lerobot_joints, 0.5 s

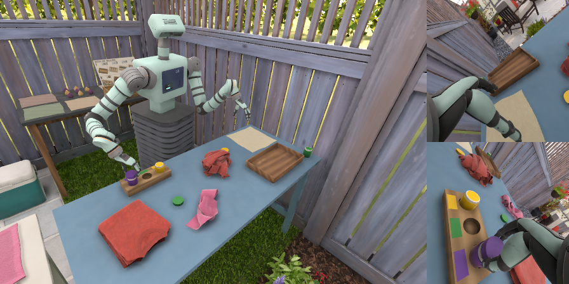R joints -27 38 35 112 96 -83 -16, 258 -498 99, 0 -1 -100, 94 34 0, 43, tips 13 10 104, 18 64 105, 4 66 105. L joints 28 -8 7 120 38 -131 44, 476 187 208, 0 0 -100, -100 0 0, 81, tips 13 10 103, 18 -89 104, 3 -90 105. Torso joints 288. Base. Camera 986 -942 775, -45 72 -53, 83 55 4
{"right_j1.pos": -26.9, "right_j2.pos": 38.1, "right_j3.pos": 34.6, "right_j4.pos": 112.4, "right_j5.pos": 95.9, "right_j6.pos": -83.1, "right_j7.pos": -15.9, "right_grip.pos": 53, "right_thumb_x.pos": 12.6, "right_thumb_y.pos": 9.7, "right_thumb_z.pos": 104.3, "right_index_x.pos": 17.5, "right_index_y.pos": 64.5, "right_index_z.pos": 105.1, "right_middle_x.pos": 3.6, "right_middle_y.pos": 66.2, "right_middle_z.pos": 105.2, "left_j1.pos": 28.0, "left_j2.pos": -8.1, "left_j3.pos": 6.7, "left_j4.pos": 120.3, "left_j5.pos": 37.6, "left_j6.pos": -131.3, "left_j7.pos": 44.0, "left_grip.pos": 100, "left_thumb_x.pos": 12.7, "left_thumb_y.pos": 10.3, "left_thumb_z.pos": 103.3, "left_index_x.pos": 17.8, "left_index_y.pos": -89.1, "left_index_z.pos": 104.3, "left_middle_x.pos": 3.5, "left_middle_y.pos": -89.5, "left_middle_z.pos": 105.2, "t1.pos": 288.0, "forward.pos": 0.0, "left.pos": 0.0, "turn_left.pos": 0.0}

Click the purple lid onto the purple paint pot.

{"right_j1.pos": -27.1, "right_j2.pos": 35.7, "right_j3.pos": 34.2, "right_j4.pos": 113.2, "right_j5.pos": 92.8, "right_j6.pos": -81.6, "right_j7.pos": -17.9, "right_grip.pos": 35, "right_thumb_x.pos": 13.7, "right_thumb_y.pos": 26.9, "right_thumb_z.pos": 102.2, "right_index_x.pos": 17.0, "right_index_y.pos": 54.0, "right_index_z.pos": 103.3, "right_middle_x.pos": 3.4, "right_middle_y.pos": 58.7, "right_middle_z.pos": 103.4, "left_j1.pos": 28.0, "left_j2.pos": -8.1, "left_j3.pos": 6.6, "left_j4.pos": 120.3, "left_j5.pos": 37.6, "left_j6.pos": -131.3, "left_j7.pos": 44.0, "left_grip.pos": 100, "left_thumb_x.pos": 12.7, "left_thumb_y.pos": 10.3, "left_thumb_z.pos": 103.3, "left_index_x.pos": 17.8, "left_index_y.pos": -89.0, "left_index_z.pos": 104.3, "left_middle_x.pos": 3.5, "left_middle_y.pos": -89.5, "left_middle_z.pos": 105.2, "t1.pos": 288.0, "forward.pos": 0.0, "left.pos": 0.0, "turn_left.pos": 0.0}
